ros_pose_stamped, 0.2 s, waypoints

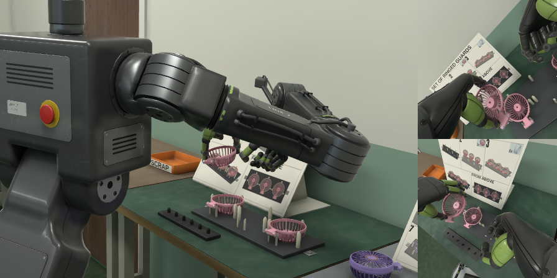R 472 -140 179, -32 60 -74, 89 -9 -46, 11, tips 18 29 106, 18 66 108, 6 43 74, -10 40 66, -21 39 60. L 557 -14 173, 20 -1 -98, -88 45 -18, 81, tips 14 2 125, 22 -94 126, 6 -95 126, -10 -43 56, -22 -42 51. Base. Camera -740 -800 555, 82 52 -22, 54 -84 3
right_pose: {position: {x: 0.4721, y: -0.1404, z: 0.1787}, orientation: {x: -0.736, y: -0.572, z: -0.061, w: 0.357}}
right_gripper: {position: 0.0105}
right_thumb: {thumb_x: 0.0179, thumb_y: 0.0289, thumb_z: 0.1062}
right_index: {index_x: 0.0178, index_y: 0.0655, index_z: 0.1078}
right_middle: {middle_x: 0.0065, middle_y: 0.0434, middle_z: 0.0739}
right_ring: {ring_x: -0.0098, ring_y: 0.0403, ring_z: 0.0659}
right_little: {little_x: -0.0212, little_y: 0.0391, little_z: 0.0597}
left_pose: {position: {x: 0.5567, y: -0.0141, z: 0.1728}, orientation: {x: -0.522, y: 0.847, z: -0.056, w: 0.081}}
left_gripper: {position: 0.0812}
left_thumb: {thumb_x: 0.0136, thumb_y: 0.0017, thumb_z: 0.1249}
left_index: {index_x: 0.0224, index_y: -0.0939, index_z: 0.1263}
left_middle: {middle_x: 0.0059, middle_y: -0.0951, middle_z: 0.1262}
left_ring: {ring_x: -0.0105, ring_y: -0.0434, ring_z: 0.0557}
left_little: {little_x: -0.0219, little_y: -0.0416, little_z: 0.0513}
base: {forward: 0.0000, left: 0.0000, turn_left: 0.000}

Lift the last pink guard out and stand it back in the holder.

right_pose: {position: {x: 0.4479, y: -0.2008, z: 0.1799}, orientation: {x: -0.660, y: -0.735, z: -0.023, w: 0.156}}
right_gripper: {position: 0.0111}
right_thumb: {thumb_x: 0.0184, thumb_y: 0.0292, thumb_z: 0.1068}
right_index: {index_x: 0.0178, index_y: 0.0649, index_z: 0.1077}
right_middle: {middle_x: 0.0065, middle_y: 0.0433, middle_z: 0.0731}
right_little: {little_x: -0.0216, little_y: 0.0396, little_z: 0.0592}
left_pose: {position: {x: 0.5325, y: -0.1036, z: 0.1429}, orientation: {x: -0.421, y: 0.905, z: 0.003, w: 0.060}}
left_gripper: {position: 0.0658}
left_thumb: {thumb_x: 0.0159, thumb_y: -0.0334, thumb_z: 0.1238}
left_index: {index_x: 0.0206, index_y: -0.0799, index_z: 0.1274}
left_middle: {middle_x: 0.0054, middle_y: -0.0757, middle_z: 0.1244}
left_ring: {ring_x: -0.0107, ring_y: -0.0437, ring_z: 0.0554}
left_little: {little_x: -0.0212, little_y: -0.0407, little_z: 0.0521}
